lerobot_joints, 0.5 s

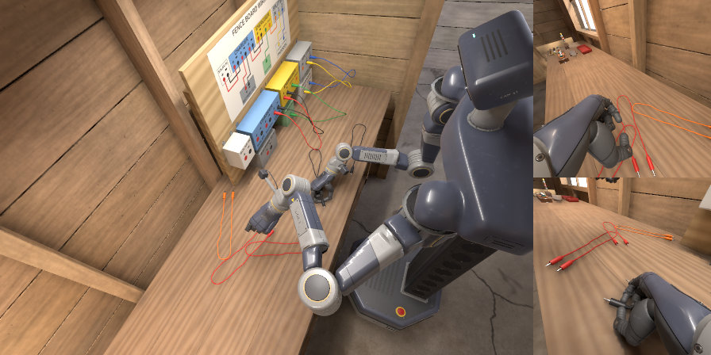R joints -17 4 2 94 38 -69 -12, 398 32 -4, -28 44 -86, 84 54 1, 0, tips 18 35 106, 19 57 107, 6 43 67, -9 40 60, -21 40 54. L joints 50 82 -94 103 37 -93 135, 554 280 179, 42 -13 -90, -29 -96 0, 11, tips 17 -29 107, 17 -65 108, 6 -43 74, -10 -41 66, -22 -39 59. Torso joints 637. Base. Camera 204 593 1047, 37 -46 -81, -89 -43 -16
{"right_j1.pos": -17.3, "right_j2.pos": 4.0, "right_j3.pos": 2.1, "right_j4.pos": 93.5, "right_j5.pos": 38.1, "right_j6.pos": -68.8, "right_j7.pos": -12.1, "right_grip.pos": 0, "right_thumb_x.pos": 17.9, "right_thumb_y.pos": 35.1, "right_thumb_z.pos": 105.5, "right_index_x.pos": 18.9, "right_index_y.pos": 56.8, "right_index_z.pos": 107.4, "right_middle_x.pos": 6.5, "right_middle_y.pos": 43.2, "right_middle_z.pos": 67.4, "right_ring_x.pos": -9.5, "right_ring_y.pos": 40.4, "right_ring_z.pos": 59.8, "right_little_x.pos": -21.1, "right_little_y.pos": 39.7, "right_little_z.pos": 54.2, "left_j1.pos": 50.5, "left_j2.pos": 81.9, "left_j3.pos": -93.8, "left_j4.pos": 102.9, "left_j5.pos": 37.3, "left_j6.pos": -92.5, "left_j7.pos": 134.7, "left_grip.pos": 11, "left_thumb_x.pos": 17.1, "left_thumb_y.pos": -28.8, "left_thumb_z.pos": 106.6, "left_index_x.pos": 17.4, "left_index_y.pos": -65.3, "left_index_z.pos": 107.8, "left_middle_x.pos": 6.5, "left_middle_y.pos": -43.5, "left_middle_z.pos": 73.7, "left_ring_x.pos": -9.9, "left_ring_y.pos": -40.7, "left_ring_z.pos": 66.2, "left_little_x.pos": -21.7, "left_little_y.pos": -39.5, "left_little_z.pos": 59.0, "t1.pos": 637.0, "forward.pos": 0.0, "left.pos": 0.0, "turn_left.pos": 0.0}

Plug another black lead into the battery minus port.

{"right_j1.pos": -17.5, "right_j2.pos": 4.3, "right_j3.pos": 1.9, "right_j4.pos": 97.2, "right_j5.pos": 36.4, "right_j6.pos": -71.2, "right_j7.pos": -8.2, "right_grip.pos": 0, "right_thumb_x.pos": 18.4, "right_thumb_y.pos": 41.5, "right_thumb_z.pos": 102.8, "right_index_x.pos": 19.9, "right_index_y.pos": 50.2, "right_index_z.pos": 104.5, "right_middle_x.pos": 6.5, "right_middle_y.pos": 44.2, "right_middle_z.pos": 63.4, "right_ring_x.pos": -10.4, "right_ring_y.pos": 41.4, "right_ring_z.pos": 56.0, "right_little_x.pos": -21.2, "right_little_y.pos": 41.0, "right_little_z.pos": 51.7, "left_j1.pos": 50.5, "left_j2.pos": 82.0, "left_j3.pos": -93.8, "left_j4.pos": 103.0, "left_j5.pos": 37.3, "left_j6.pos": -92.5, "left_j7.pos": 134.7, "left_grip.pos": 10, "left_thumb_x.pos": 17.5, "left_thumb_y.pos": -28.9, "left_thumb_z.pos": 106.6, "left_index_x.pos": 17.4, "left_index_y.pos": -65.8, "left_index_z.pos": 107.7, "left_middle_x.pos": 6.5, "left_middle_y.pos": -43.5, "left_middle_z.pos": 73.1, "left_ring_x.pos": -9.9, "left_ring_y.pos": -40.8, "left_ring_z.pos": 66.3, "left_little_x.pos": -21.4, "left_little_y.pos": -39.5, "left_little_z.pos": 58.2, "t1.pos": 636.9, "forward.pos": -0.1, "left.pos": 0.0, "turn_left.pos": 0.0}
